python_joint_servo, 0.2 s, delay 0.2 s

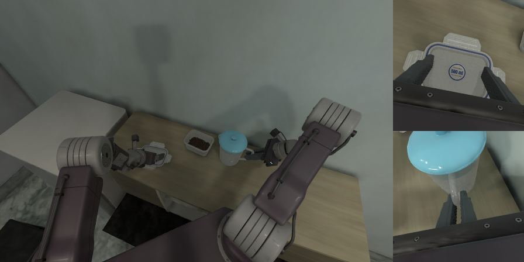R joints 66 59 98 56 52 28, 359 -435 82, 53 42 -74, 62 -78 0, 10. L joints -18 69 90 143 21 20, 578 -41 30, 51 -39 -77, -61 -79 0, 94. Torso joints 777. Camera 14 -33 820, 59 -25 -77, -39 -92 0
right.servo_j([1.148, 1.035, 1.716, 0.984, 0.900, 0.486])
right.gripper.move(0.010)
left.servo_j([-0.315, 1.197, 1.565, 2.491, 0.362, 0.357])
left.gripper.move(0.094)
torso.move(0.777)

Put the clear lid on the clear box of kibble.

right.servo_j([1.209, 1.039, 1.700, 0.927, 0.924, 0.484])
right.gripper.move(0.007)
left.servo_j([-0.325, 1.087, 1.604, 2.272, 0.320, 0.544])
left.gripper.move(0.099)
